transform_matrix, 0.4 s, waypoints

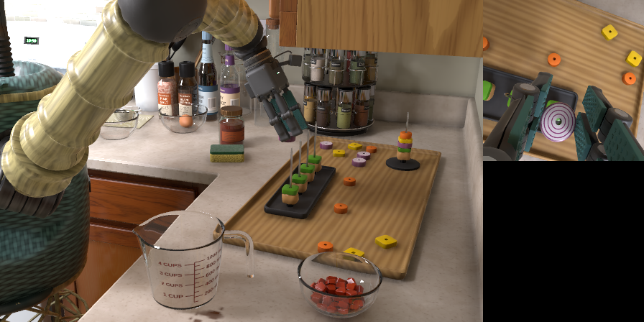R 615 -243 1114, 36 -34 -87, -68 -74 1, 35. Base. Camera 76 -1314 1490, 34 87 -36, 93 -37 0
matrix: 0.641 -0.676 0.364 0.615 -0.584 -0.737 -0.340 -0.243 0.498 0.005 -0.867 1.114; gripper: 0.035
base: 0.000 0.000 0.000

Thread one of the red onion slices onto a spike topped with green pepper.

matrix: 0.638 -0.677 0.366 0.622 -0.583 -0.736 -0.344 -0.255 0.502 0.006 -0.865 1.095; gripper: 0.030
